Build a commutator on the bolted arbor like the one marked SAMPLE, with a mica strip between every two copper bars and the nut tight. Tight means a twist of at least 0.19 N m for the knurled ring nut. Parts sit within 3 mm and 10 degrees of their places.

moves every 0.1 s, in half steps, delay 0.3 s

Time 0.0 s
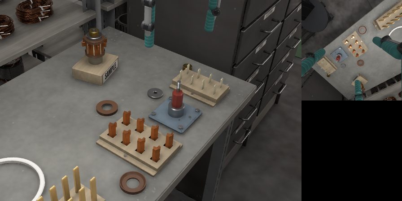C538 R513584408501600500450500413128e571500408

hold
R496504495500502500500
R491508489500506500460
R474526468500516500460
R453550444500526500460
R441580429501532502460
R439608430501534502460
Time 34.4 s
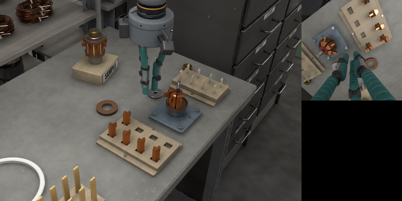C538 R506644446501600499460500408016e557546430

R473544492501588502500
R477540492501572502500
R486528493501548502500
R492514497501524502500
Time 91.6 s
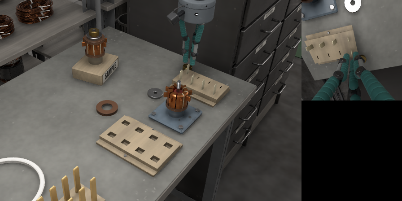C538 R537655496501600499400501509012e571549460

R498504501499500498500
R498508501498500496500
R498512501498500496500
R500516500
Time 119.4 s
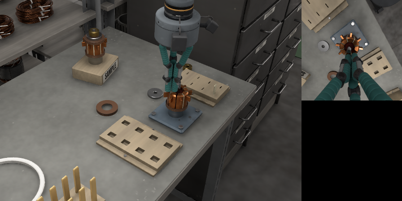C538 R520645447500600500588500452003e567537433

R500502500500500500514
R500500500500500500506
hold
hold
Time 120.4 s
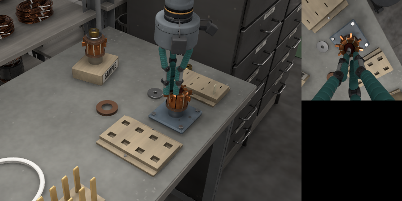C538 R520647447500600500588500452012e566537433

R520452511500492500500
R538464523500488500500
R562494542500480500500
R584522557499472498500
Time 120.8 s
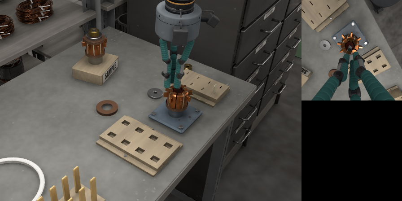C538 R521640448500600500588500453012e569535433

R596550565499466498500
R596568565499466498500
R583570555499472498500
R565558543501478497500
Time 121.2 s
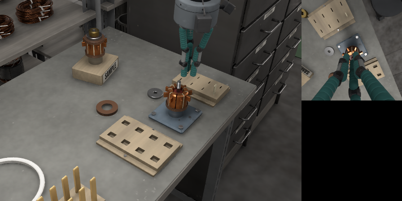C538 R531637454499600500593501463012e579530437

R540538525502486499500
R519520510502494499500
R506508504
hold
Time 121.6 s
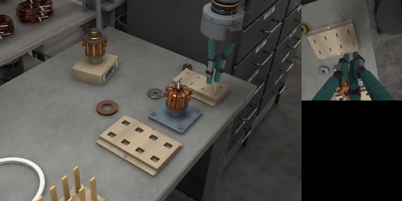C538 R551652468500600499599500487012e582531449

R498500501500500500500
hold
hold
R500502500499500498500
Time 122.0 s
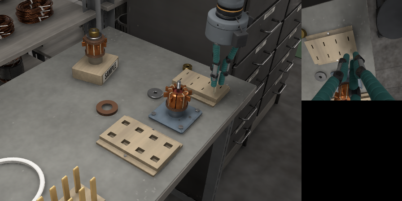C538 R554655470500600500600499490012e582532451

R498506501497500497500
R498512501497500497500
R498516501
R498512501
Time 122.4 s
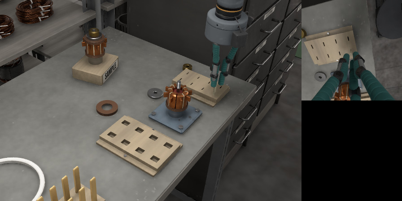C538 R553655470501600499600499490012e582532451

R500508500500500500488
hold
hold
hold
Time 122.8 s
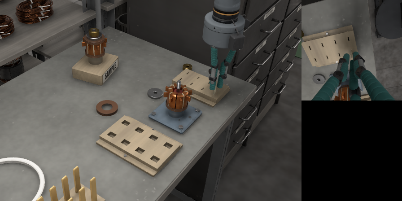C538 R553658470502600498599497490012e579534453

hold
hold
R500498500
R500492500
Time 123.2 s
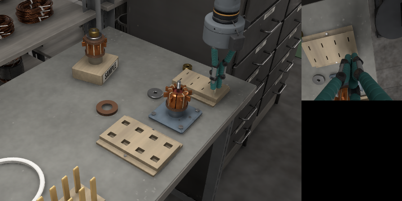C538 R553658470502600498599497490004e579534453

R499482498
R498456496
R495432493500496500500
R482416477500490500500
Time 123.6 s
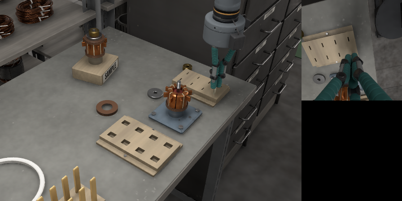C538 R553657470502600498599498490003e580534453

R463416457500484500500e520478442
R438436432500476500500
R421462418502468499500
R416484416502464499500
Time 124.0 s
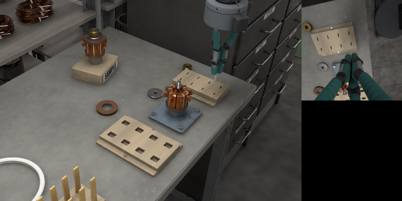C538 R550641467501600498600499495003e587528447

R417498424501468502500
R428506450500476504500
R445510477500484504500
R468510496499492503500
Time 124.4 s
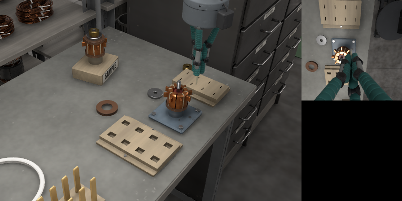C538 R536634452502600500599498515003e582528435

R487506501
hold
hold
hold
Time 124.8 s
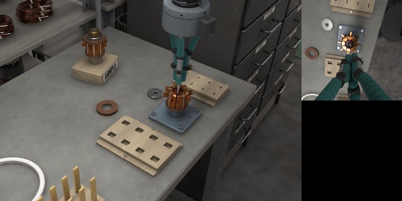C538 R524636445501600500596499528003e574532432

hold
R500502500
R500504500498500501500
R501506502
R501508502498500501500
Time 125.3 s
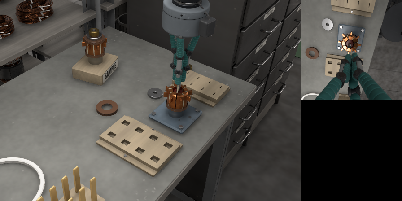C538 R524636445501600500596499528003e574532432

R500510500
R500512500
R500512500
R500512500
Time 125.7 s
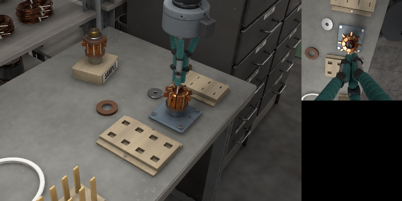C538 R524638445500600499596500528003e573532433

R500512500
R500510500
R500510500
R500512500
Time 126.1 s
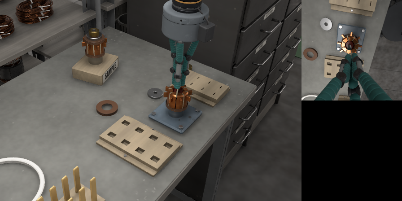C538 R524640445500600499596500528003e572533433

R500512500
R500510500
R500510500
R500512500
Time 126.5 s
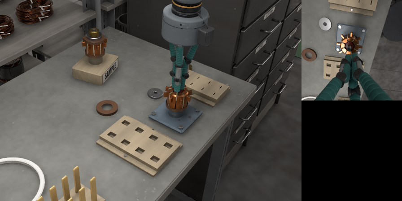C538 R524643445500600499596500528003e571534434

R500512500
R500510500
R500508500
hold
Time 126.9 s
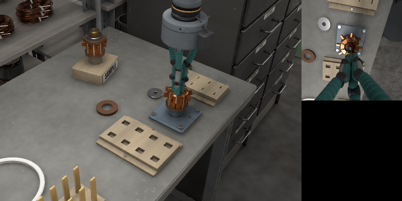C538 R524645445500600499596500528003e570535434

R500502500500500500514
R500500500500500500506
hold
hold
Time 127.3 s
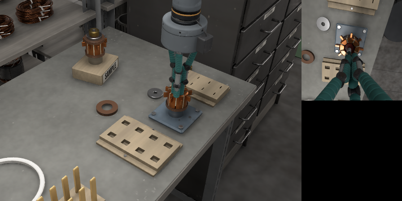C538 R524647445500600499596500528003e569535434

hold
hold
R500492500
R498480501
R492460501498502501500
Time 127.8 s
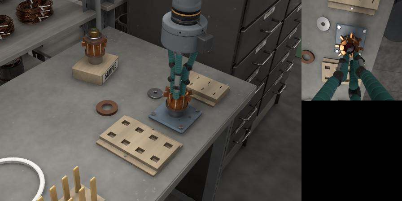C538 R524647445500600499596500528012e569535434

R480446504498508501500
R449454508495522504500
R415474513492536507540
R385510519489548509540
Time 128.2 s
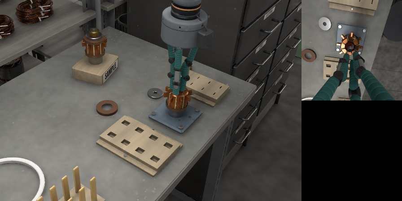C538 R524644445500600499596500528012e571534434

R368542520487554512540
R364572521486554512540
R370588521486552512540
R394590520487544510540
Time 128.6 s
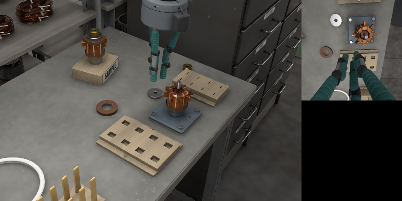C538 R507636448495600494600505503020e564540437

R420580515490532508540
R450554510495518509500
R476530504499508507500
hold
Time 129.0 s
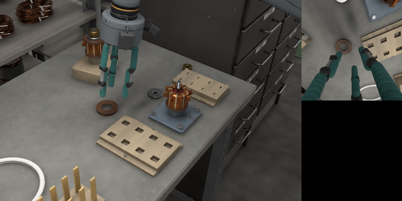C538 R484651451487598488595509470051e546567443

R496504502
hold
hold
R500504500500496500500
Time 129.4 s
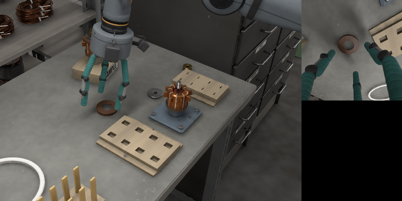C538 R475661452483598486590510458086e543578445

R500512500500492500500
R499526503500492500500
R499532503500492500500
R500528500
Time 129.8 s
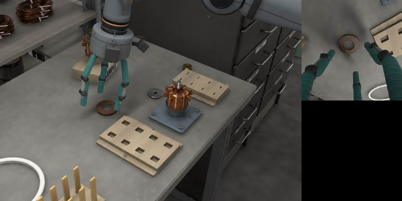C538 R475662453482597486590511458086e543578445

R499516498500498500460
R499506498500500500460
R498502501500500500460
R498500501500500500460
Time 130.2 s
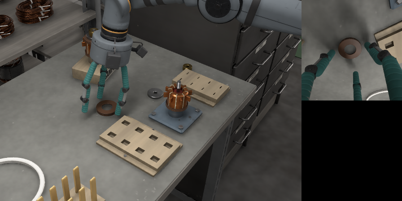C538 R475668453483597485593510464086e543583446

R500500500500500500460
R500500500500500500490
R500500500500500500490
R500500500500500500490
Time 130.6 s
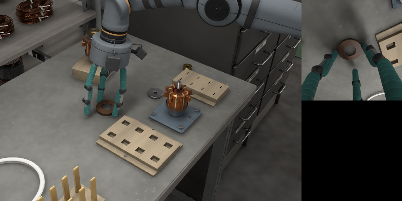C538 R475668453483597485593510464071e542585446

hold
R500492500
R504480498
R516450498500498500500
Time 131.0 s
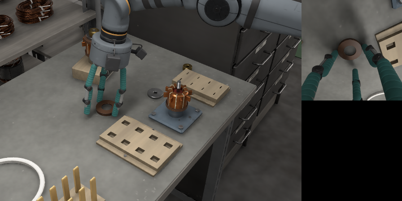C538 R475668453483597485593510464070e542585446

R531420496500494500500
R555406493500490500500
R578408490499486498500
R594414487498482496500
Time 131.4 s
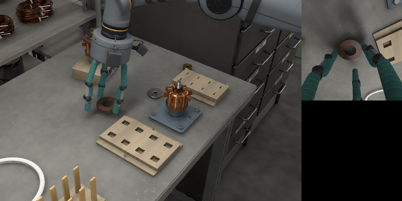C538 R476663453483597485593511465070e544578446

R615424485498478496500e580394485
R631440483498476496500e589402481
R632466480500476496500
R616490487500478494500
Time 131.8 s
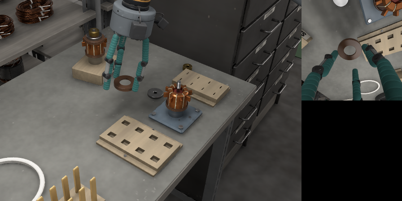C538 R488646451483597484595512472070e556551444

R581506491498482494500
R547516494
R520530496498496496500
R506538500
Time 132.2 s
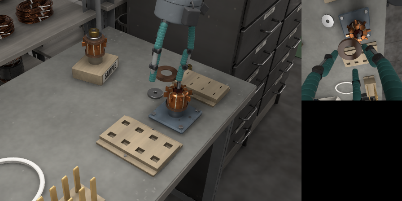C538 R514635448485597482598513488070e575533441

R501532502
R501520502
R500508500
hold
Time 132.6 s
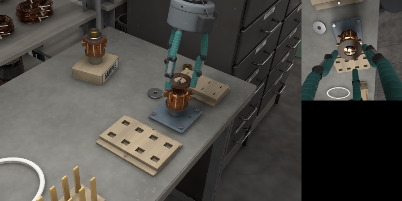C538 R523640447489597480599511495070e575533442

hold
hold
R500502500
R498506501
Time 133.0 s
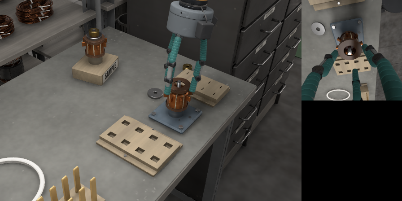C538 R523643447488597480599511494070e574534442

R498512501502500499500
R498516501
R500514500
R500508500500500500514
R500504500500500500510
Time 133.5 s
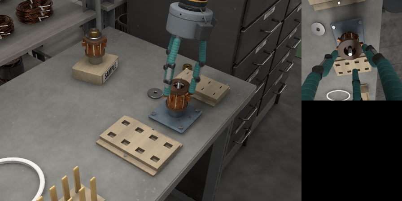C538 R523644447489597481599510494070e573534443

hold
hold
hold
hold
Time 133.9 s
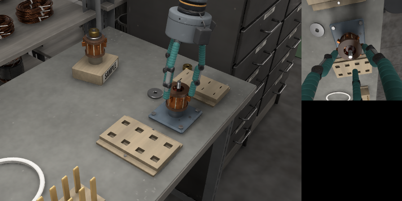C538 R523647447489598481599510495074e572535443

R502492499
R500480500
R499462503
R496448510502496499500
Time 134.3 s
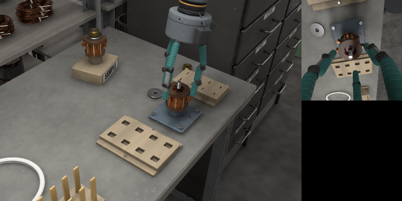C538 R523647447489598481599510495080e572535443

R487456536507486497500
R474476564516476496480
R463506589520468492500
R457532602522462491500
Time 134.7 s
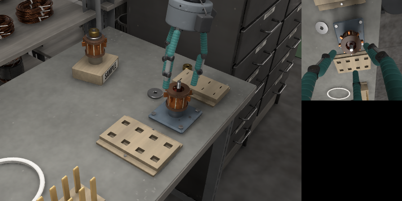C538 R522638449489598482599510497080e576533442

R461564589519468492500
R473588565515476494500
R484596535510486498500
R493588514
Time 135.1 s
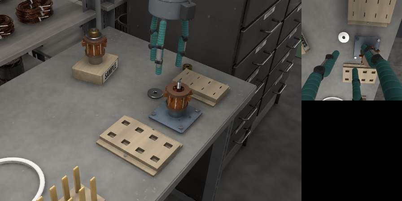C538 R514640468498600494597503522062e567541448

R499562503
R501536502501500502500
R500514500
hold
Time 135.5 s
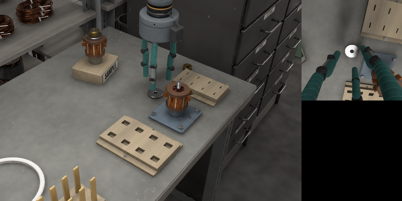C538 R512659474501600499595499531060e558553453

hold
R500506500
R500512500
R502524499
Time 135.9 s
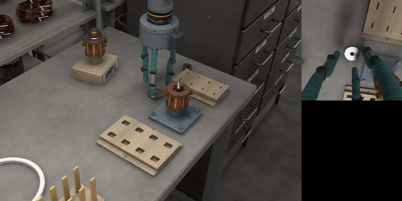C538 R512662474500600500595500531060e557555454

R502530499
R500526500
R500516500500500500460
R500506500500500500460
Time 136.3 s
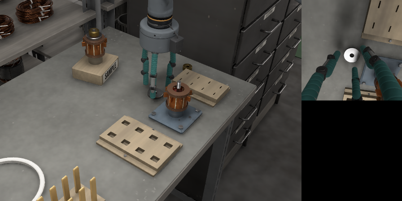C538 R512666474501600500595500531060e556557454

R500502500500500500460
R500500500500500500460
R500500500500500500460
R500500500500500500490
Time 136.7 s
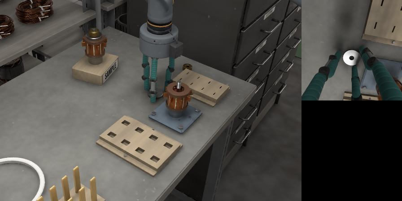C538 R512669474501600500595500531050e555559455

R500500500500500500490
R500500500500500500490
hold
R500494500
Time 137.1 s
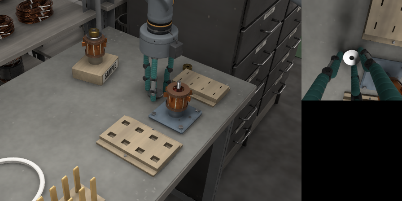C538 R512669474501600500595500531045e555559455

R500484500
R500460500
R502434499
R506408493500498500500
R510394483500494500500
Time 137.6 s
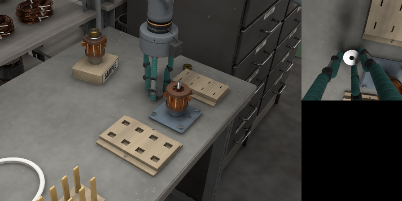C538 R512668474501600500595500531045e555558454

R523400460499486498500
R537416437499476498500
R545446421499468498500
R550472415499466498500e539452443
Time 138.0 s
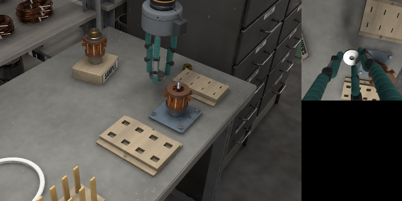C538 R513649473499600500595501533045e562548451

R540496430498474496500
R525508451498482496500
R512510476499490498500
R505506491
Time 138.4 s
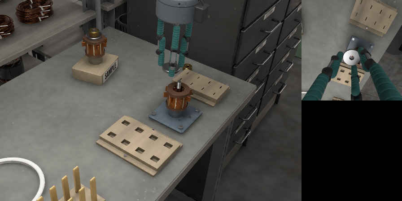C538 R522636458499600500586501552045e572535441

hold
R500500500
hold
hold
